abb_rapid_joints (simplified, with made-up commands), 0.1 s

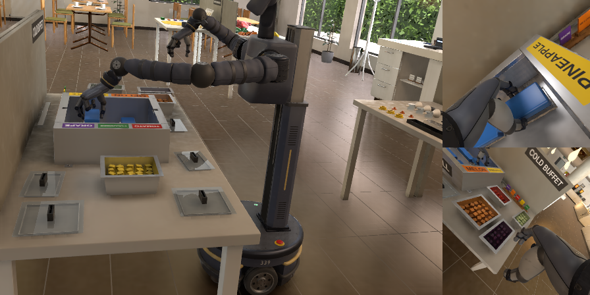R joints 109 99 -77 130 -82 81 -162, 371 -368 219, 0 0 -100, 96 27 0, 66, tips 15 6 124, 24 87 125, 6 88 125, -10 40 66, -22 39 60. L joints 86 21 -86 47 67 -57 34, 776 199 56, -1 0 -100, -100 -4 1, 50, tips 15 -13 124, 24 -78 125, 6 -78 125, -11 -43 56, -22 -42 51. Torso joints 597. Base. Camera 701 1918 576, -24 -91 -34, -97 22 9
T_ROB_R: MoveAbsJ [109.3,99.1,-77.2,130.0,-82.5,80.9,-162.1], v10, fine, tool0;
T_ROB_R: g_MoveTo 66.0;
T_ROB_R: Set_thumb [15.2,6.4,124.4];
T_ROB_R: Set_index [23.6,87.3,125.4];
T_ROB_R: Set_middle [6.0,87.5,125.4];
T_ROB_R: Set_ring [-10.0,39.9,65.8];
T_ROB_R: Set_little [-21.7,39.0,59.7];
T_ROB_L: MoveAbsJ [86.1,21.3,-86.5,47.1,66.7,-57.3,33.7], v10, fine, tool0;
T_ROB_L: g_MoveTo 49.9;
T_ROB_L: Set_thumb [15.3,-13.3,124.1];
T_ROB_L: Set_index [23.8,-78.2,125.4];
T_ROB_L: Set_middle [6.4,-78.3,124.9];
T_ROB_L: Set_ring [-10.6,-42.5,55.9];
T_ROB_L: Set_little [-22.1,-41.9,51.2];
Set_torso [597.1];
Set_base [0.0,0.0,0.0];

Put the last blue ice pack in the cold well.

T_ROB_R: MoveAbsJ [109.4,99.1,-77.2,130.1,-82.4,81.0,-162.0], v10, fine, tool0;
T_ROB_R: g_MoveTo 65.8;
T_ROB_R: Set_thumb [15.1,6.0,124.3];
T_ROB_R: Set_index [23.6,86.9,125.4];
T_ROB_R: Set_middle [6.0,87.1,125.4];
T_ROB_R: Set_ring [-10.0,39.9,65.7];
T_ROB_R: Set_little [-21.5,39.1,59.7];
T_ROB_L: MoveAbsJ [85.1,21.6,-86.6,47.5,65.8,-56.3,34.3], v100, fine, tool0;
T_ROB_L: g_MoveTo 35.3;
T_ROB_L: Set_thumb [16.3,-31.2,121.3];
T_ROB_L: Set_index [22.9,-68.8,123.9];
T_ROB_L: Set_middle [6.2,-69.0,122.9];
T_ROB_L: Set_ring [-10.8,-42.8,55.6];
T_ROB_L: Set_little [-21.7,-41.9,51.1];
